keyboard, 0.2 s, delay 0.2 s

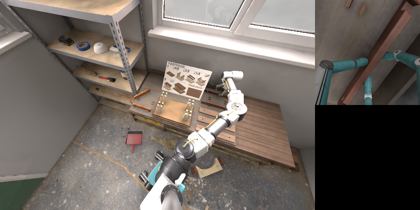R 651 902 643, 9 99 11, 35 -13 93, 34, tips 0 -5 199, 27 18 199, -28 17 199. Base. Head -50 60. Camera 948, 0 87 49, 100 0 0

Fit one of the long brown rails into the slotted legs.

> d1 r28 s24 x4
